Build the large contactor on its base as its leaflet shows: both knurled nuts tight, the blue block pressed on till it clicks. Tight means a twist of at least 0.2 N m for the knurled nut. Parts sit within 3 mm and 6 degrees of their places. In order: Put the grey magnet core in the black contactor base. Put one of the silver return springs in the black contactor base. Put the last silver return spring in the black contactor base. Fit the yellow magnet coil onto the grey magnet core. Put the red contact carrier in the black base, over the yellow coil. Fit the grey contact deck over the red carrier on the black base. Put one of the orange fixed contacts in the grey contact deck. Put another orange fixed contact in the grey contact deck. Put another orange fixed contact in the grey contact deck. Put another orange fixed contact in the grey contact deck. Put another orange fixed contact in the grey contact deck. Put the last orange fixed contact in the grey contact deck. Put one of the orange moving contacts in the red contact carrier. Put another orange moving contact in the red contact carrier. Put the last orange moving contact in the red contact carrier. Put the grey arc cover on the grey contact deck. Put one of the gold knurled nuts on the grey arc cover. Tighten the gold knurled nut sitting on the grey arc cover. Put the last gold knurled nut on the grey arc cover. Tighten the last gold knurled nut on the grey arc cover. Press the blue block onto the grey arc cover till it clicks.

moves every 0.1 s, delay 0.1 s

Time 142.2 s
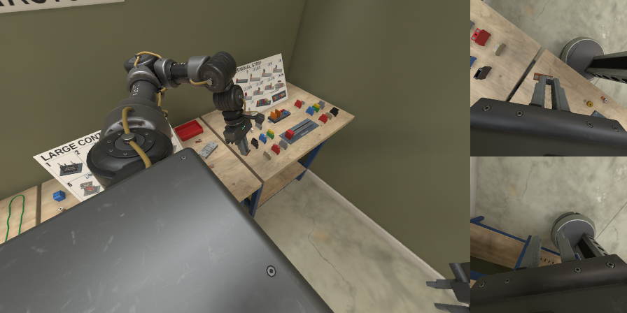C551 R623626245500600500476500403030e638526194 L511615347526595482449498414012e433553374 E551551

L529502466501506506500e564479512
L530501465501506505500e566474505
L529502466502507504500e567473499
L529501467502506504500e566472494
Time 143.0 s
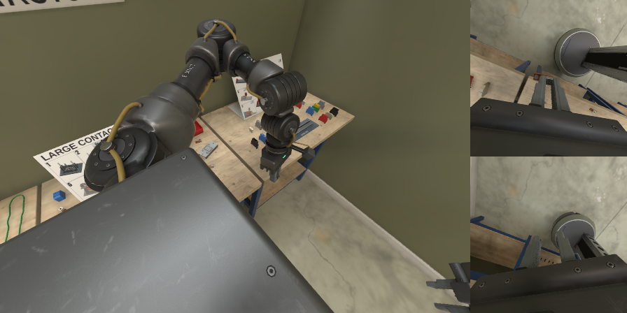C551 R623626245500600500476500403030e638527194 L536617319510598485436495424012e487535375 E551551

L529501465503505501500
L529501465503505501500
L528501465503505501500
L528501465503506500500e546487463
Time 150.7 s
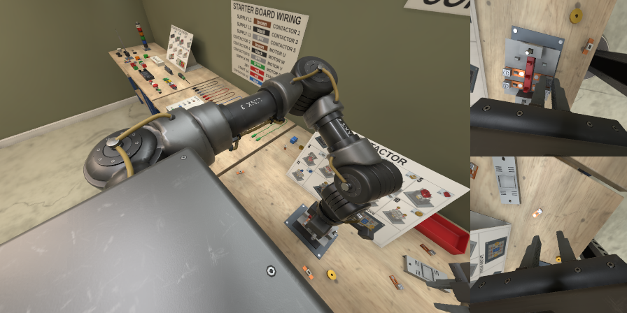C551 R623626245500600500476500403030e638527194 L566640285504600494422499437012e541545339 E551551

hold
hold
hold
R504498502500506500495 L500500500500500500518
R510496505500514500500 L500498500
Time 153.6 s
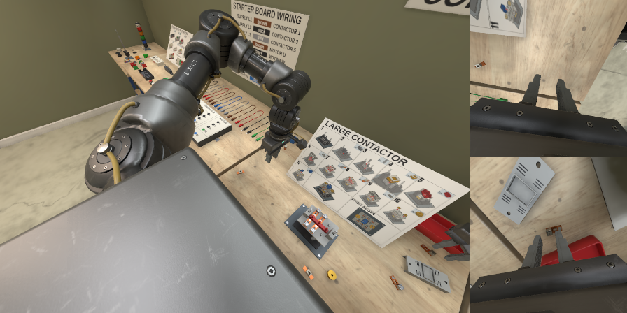C551 R674651272500600499460500592025e623565239 L537626349500600500423500436030e488531374 E551551

hold
hold
R501509502501498499500
R502517502501497499500
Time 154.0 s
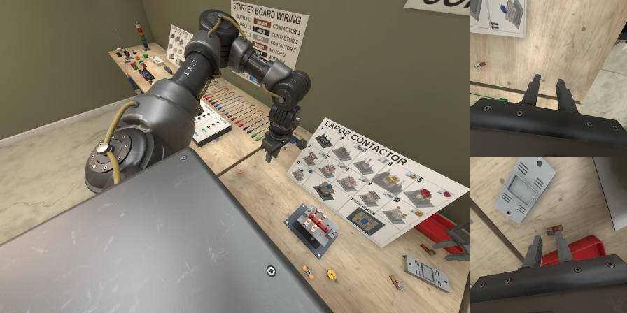C551 R674652272500600500459500591025e623566239 L537626349500600500423500436030e488531375 E551551

R501520501
R501514501
R500509500
hold
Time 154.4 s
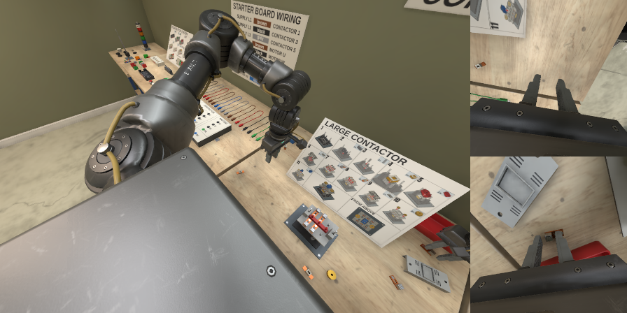C551 R674658272500600500458500591025e621570240 L537626349500600500423500436030e488531375 E551551

hold
hold
R500499500500500500484
hold
hold
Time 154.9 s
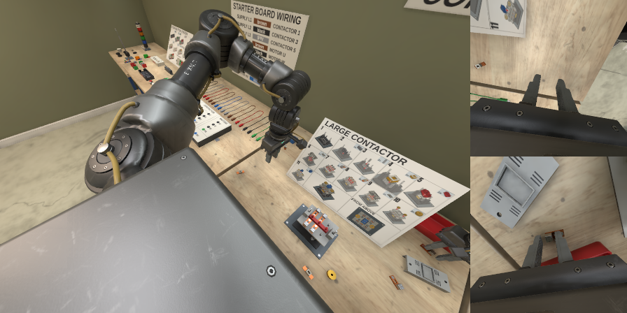C551 R674659272500600500458500591013e621571240 L537626349500600500423500436030e488531375 E551551

R500500500
hold
R500500500500500500497
R500493500
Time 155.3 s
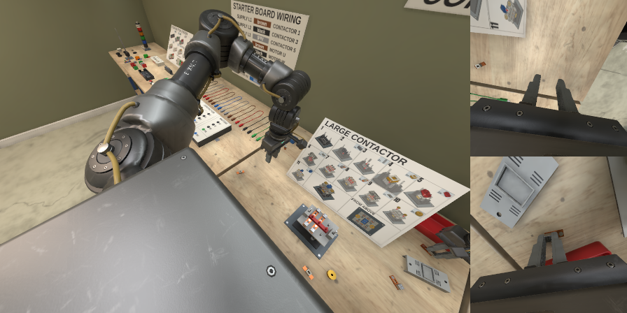C551 R674659272500600500458500591012e621571240 L537626349500600500423500436030e488531375 E551551

R500481500
R497470500500501500500
R489464500500503500500e522466474
R484461501500505500500e526462465
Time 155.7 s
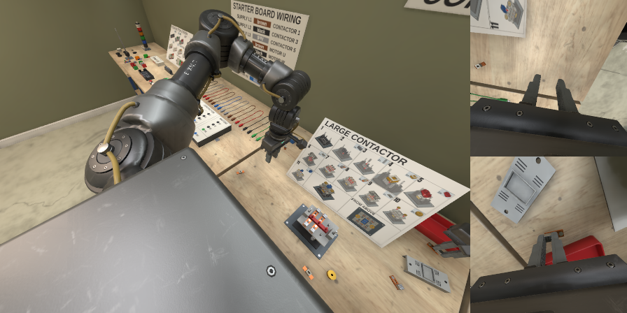C551 R673650272501600500459500591012e623565238 L537626349500600500423500436030e488531374 E551551

R475460502500509500500e524463461
R463464503500514501500e519464466
R453471504500517500500e513469471
R448478504500518501500e506470482
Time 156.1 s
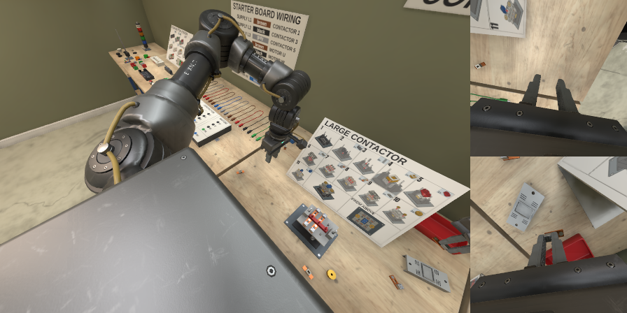C551 R662635274501600501473500596012e633550224 L537626349500600500423500436030e488531375 E551551

R446485504500519501500e502473490
R445487505500520501500e498472498
R443490504499521502500e496479504
R444489504499520502500e495483507
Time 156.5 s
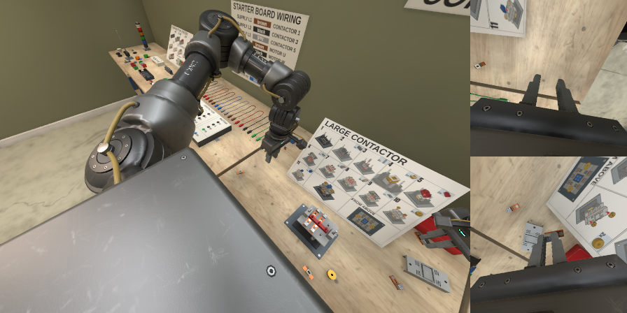C551 R637628276502600500503500600012e634536219 L537626349500600500423500436030e488531375 E551551

R445490504500520501500e493483510
R445490504500520501500
R444489505499520501500e491488516
R445489505499520501500e487485521
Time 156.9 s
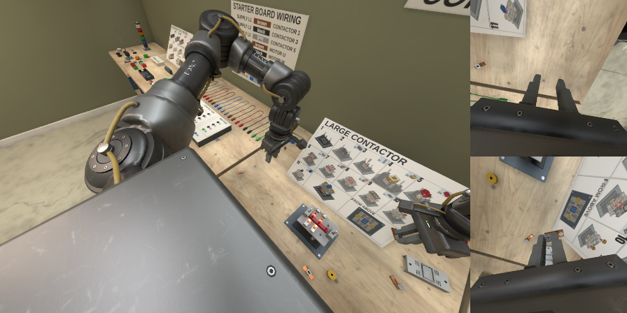C551 R618624277501600501527499596012e632531221 L537626349500600500423500436030e488531375 E551551

R444490505499520501500e485486524
R445490504499520501500e485493525
R445491505500520501500e484495526
R446495505500520501500e478488529
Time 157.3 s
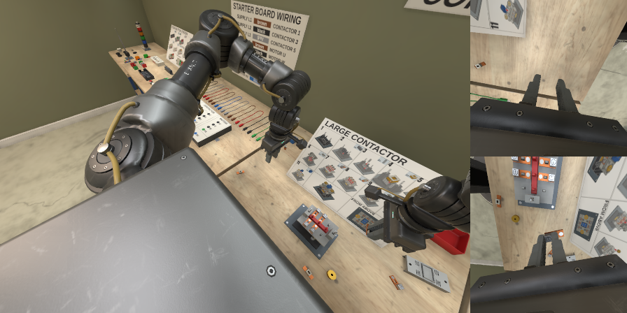C551 R595619279501600500553500585012e626527231 L537626349500600500423500436030e488531375 E551551

R448504504500519501500e475492532
R451513504500518501500
R462527503500514501500
R477538502500509501500
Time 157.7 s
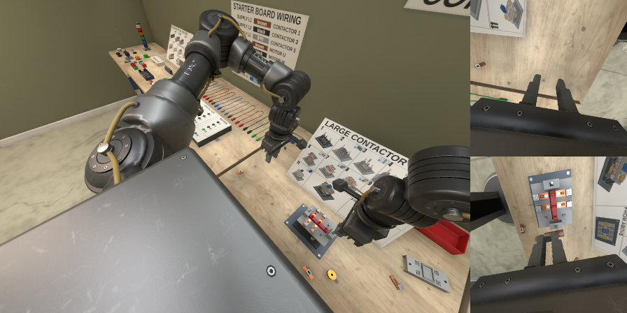C551 R574622280500600500573500568012e617525244 L537626349500600500423500436030e488531375 E551551

R490538500
R497530499
R500517499500500500500
hold
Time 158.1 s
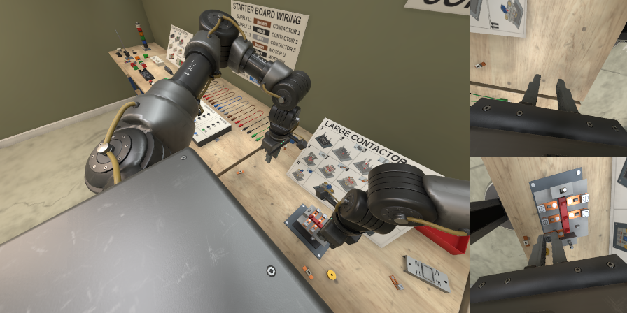C551 R570637280500600500577501564012e614539250 L537626349500600500423500436030e488531375 E551551

hold
hold
hold
R501503500501501500500
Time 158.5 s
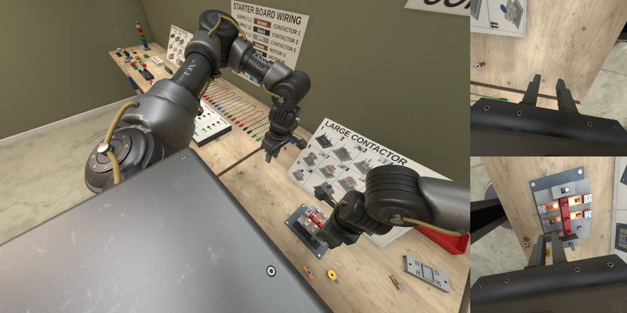C551 R570637280500600500577500564012e614539250 L537626349500600500423500436030e488531375 E551551

R501507499
R500510499
R500509500
R500505500
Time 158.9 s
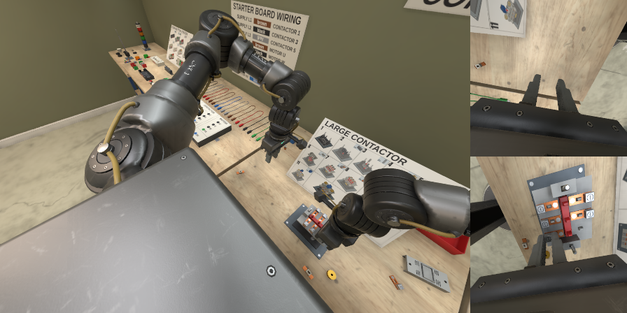C551 R570640280500600500578500563012e615541250 L537626349500600500423500436030e488531375 E551551

hold
hold
R500502499
R500503500
R500503500
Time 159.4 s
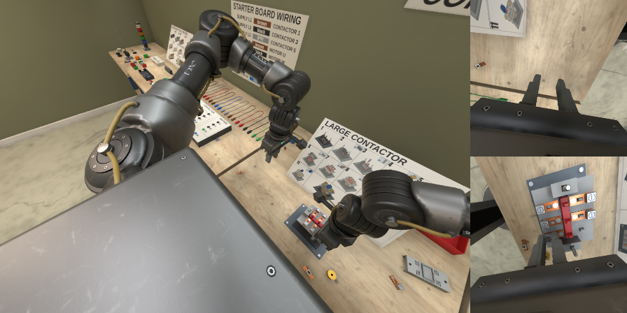C551 R570641280500600501578500563012e615542250 L537626349500600500423500436030e488531375 E551551

hold
hold
R500503499500500500505
hold
hold
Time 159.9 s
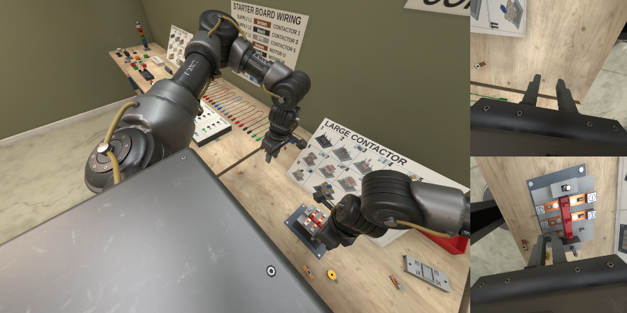C551 R570641280500600501578499563016e615543251 L537626349500600500423500436030e488531375 E551551

hold
R500495500
R500483500e500483498
R503471499500499500500e500472495
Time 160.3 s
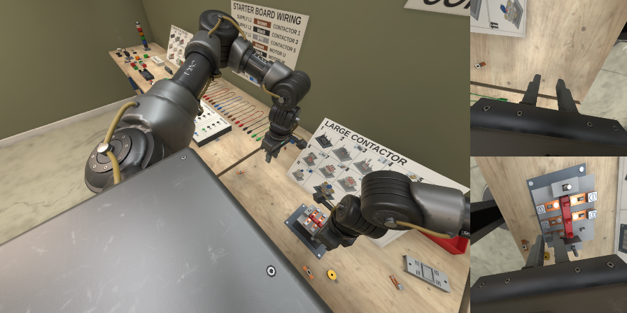C551 R570639280500600501578499563017e614540250 L537626349500600500423500436030e488531375 E551551

R507465496500496500500
R517472490500491500500
R529487484499485500500
R539501479499481500500
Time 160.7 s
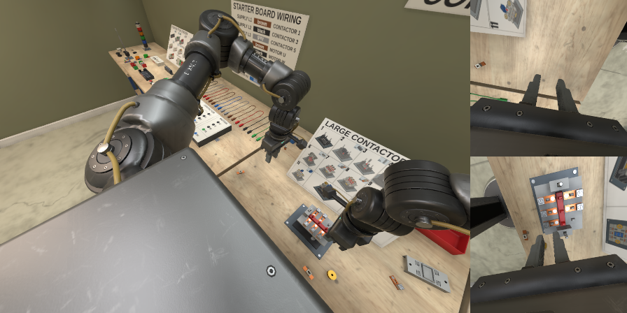C551 R575627278501600501572499570017e620530243 L537626349500600500423500436030e488531375 E551551

R544511477500479500500
R545517475500477500500
R544519476500477500500e524510461
R544519476500477500500e519509464
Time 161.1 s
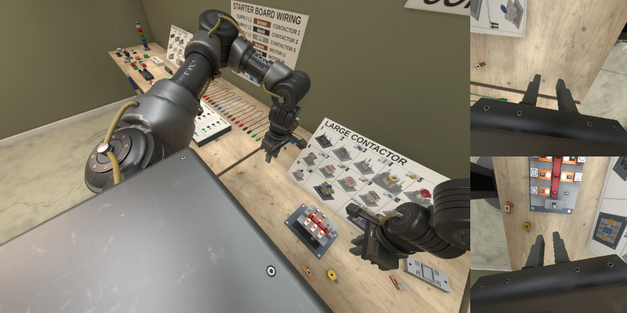C551 R593632268500600500547500588017e630534227 L537626349500600500423500436030e488531375 E551551

R545519476500477500500e518509462
R545519476500477500500e515510464
R545520475500477500500e513510465
R544519476500478499500e511515467
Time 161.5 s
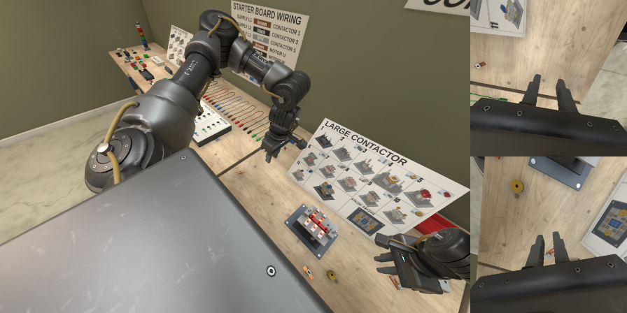C551 R611640259499600500516500599017e637537212 L537626349500600500423500436030e488531375 E551551

R543521476500478499500e510522466
R536520480500481500500
R526519486500486500500
R515513493500492499500e502513491
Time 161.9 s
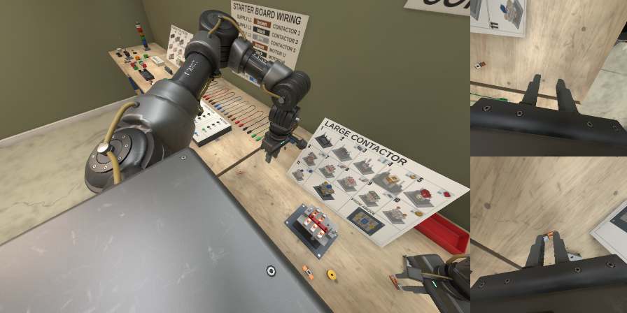C551 R626648251500600500490500600017e640543202 L537626349500600500423500436030e488531375 E551551

R505506497e501507496
R501501499500499500500e500502499
hold
hold
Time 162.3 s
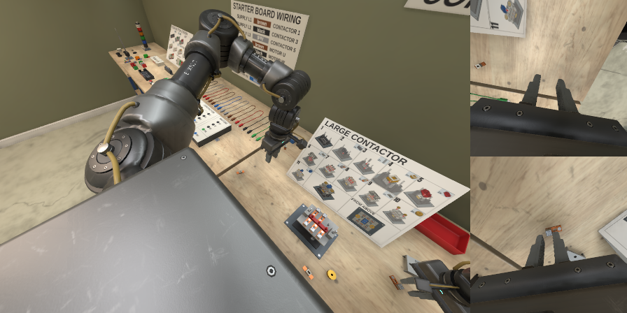C551 R630651249500600500483500599017e640546200 L537626349500600500423500436030e488531375 E551551

R501509501501498499508
R502517501501497499500
R501519500500497500500
R500514500
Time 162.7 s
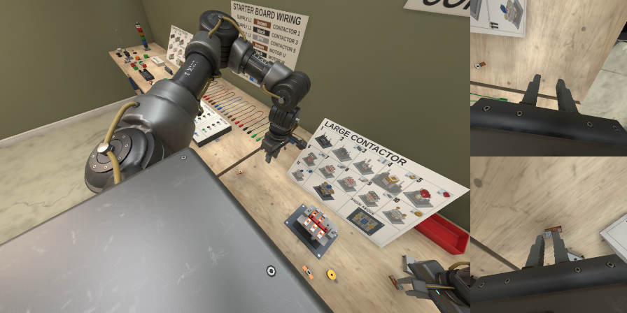C551 R631655249500600500481500598018e640549200 L537626349500600500423500436030e488532375 E551551

R500508500
hold
hold
hold
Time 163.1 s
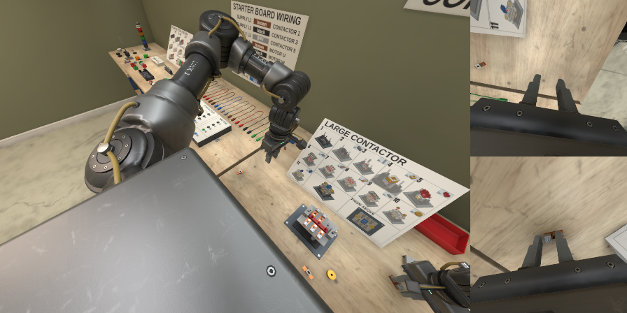C551 R631659249500600500479500598025e640552201 L537626349500600500423500436030e488532375 E551551

hold
hold
R500500500500500499484
hold
R499499500500500500500
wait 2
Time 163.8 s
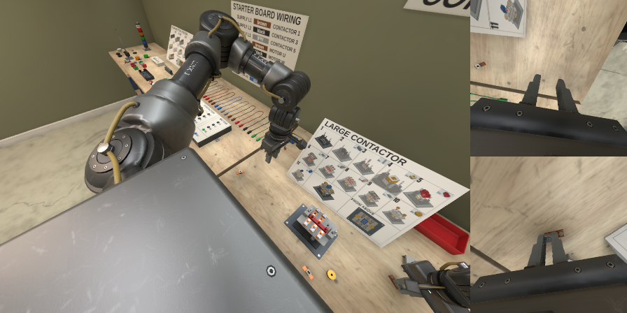C551 R631659249501600500479500598012e640552201 L537626349500600500423500436030e488532375 E551551

hold
R499493501500498500500
R496479504500495500500
R489466510500487500500
R481461518500476500500
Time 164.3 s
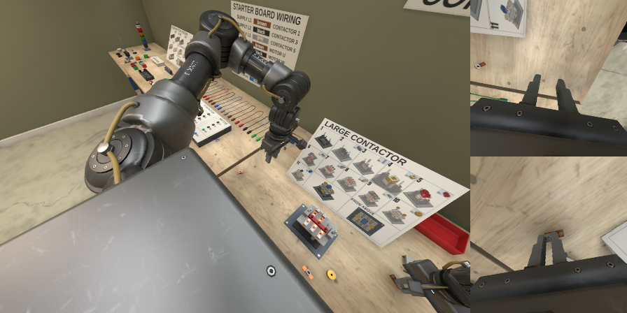C551 R630655250501600500476500597012e640549201 L537626349500600500423500436030e488532375 E551551

R474463524500468500500
R471469527500465500500e490473530
R471475528499464500500
R472479528499463501500
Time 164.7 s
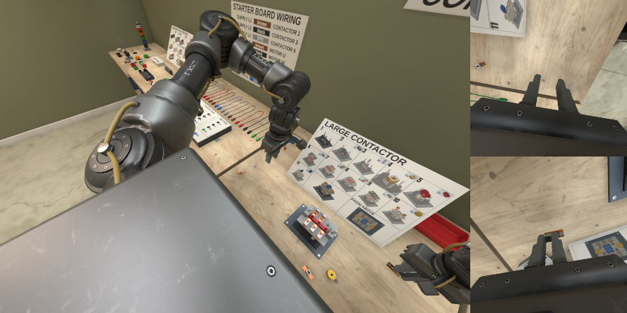C551 R619639260501600501435500576012e636535213 L537626349500600500423500436030e488532375 E551551

R471481527499463501500
R471481527500463500500
R471481527500463500500
R471481527500464501500e480481530
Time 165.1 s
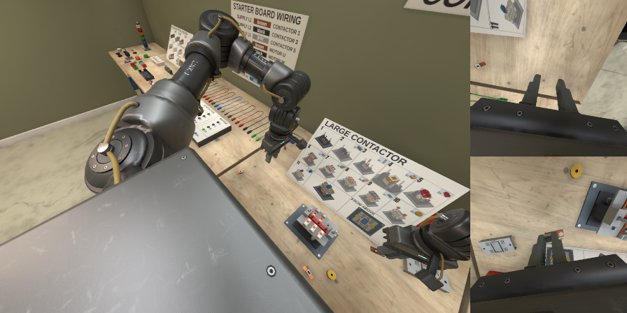C551 R607631271500600500405500532012e629529226 L537626349500600500423500436030e488531375 E551551

R471482527500464501500
R472483527500464500500
R472488527500464500500
R472494527500464500500
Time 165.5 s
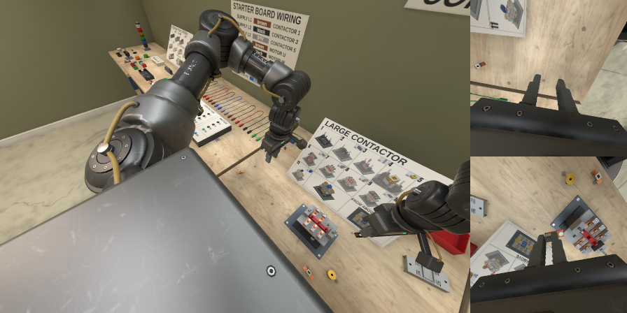C551 R595624282500600499402500480012e620522238 L537626349500600500423500436030e488531375 E551551

R474506525500467500500
R479521521501472500500
R486531513501481501500
R494533506
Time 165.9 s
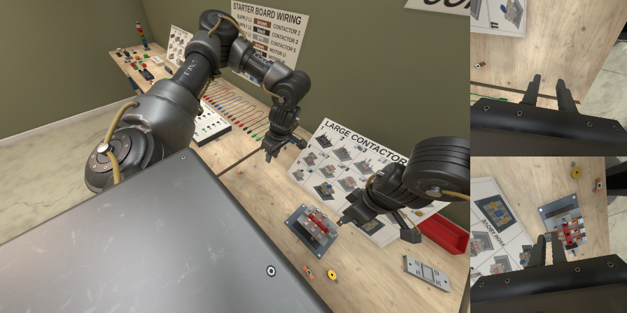C551 R586626291500600500418500443012e614524247 L537626349500600500423500436030e488531375 E551551

R499524501500498500500e496515509
R500512499
hold
hold
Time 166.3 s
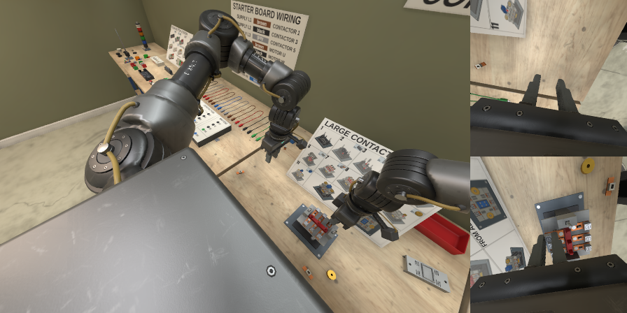C551 R584637292500600500423500437012e611531251 L537626349500600500423500436030e488531375 E551551

hold
R501504500501500500500
R501508499
R501510499
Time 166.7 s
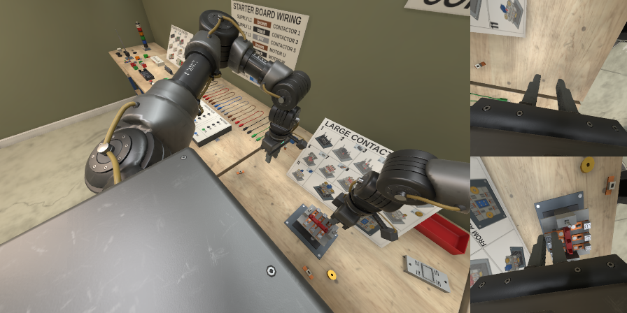C551 R584638292500600500422500437012e612532251 L537626349500600500423500436030e488531375 E551551

R500509499
R499506500
hold
hold
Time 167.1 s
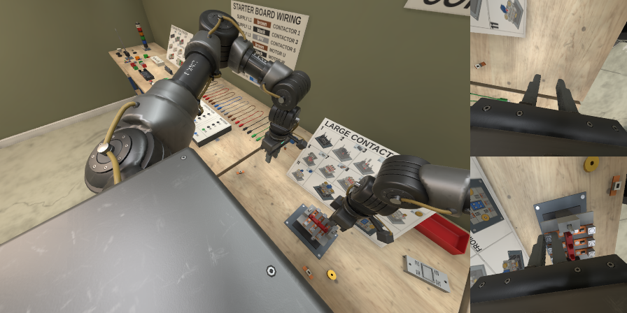C551 R584641292500600500422500437012e612534251 L537626349500600500423500436030e488531375 E551551

hold
E492501
E470502
E438504
E404506
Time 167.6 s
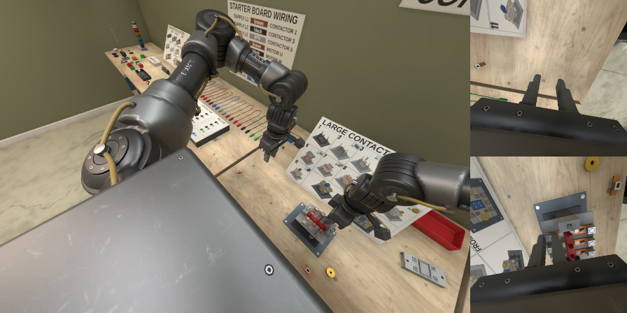C551 R580641297500600500427500432012e611534258 L530626351500600500427500432030e479531374 E547552

E377507
E361508
E359508
E372508
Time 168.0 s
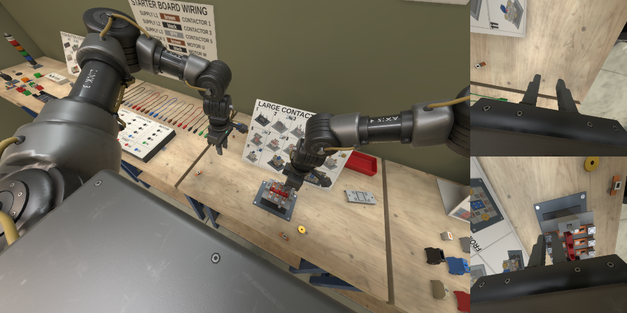C553 R546640325500600500461500408012e590533302 L477625353500600500462500408030e422531352 E523553

E398506
E435504
hold
hold
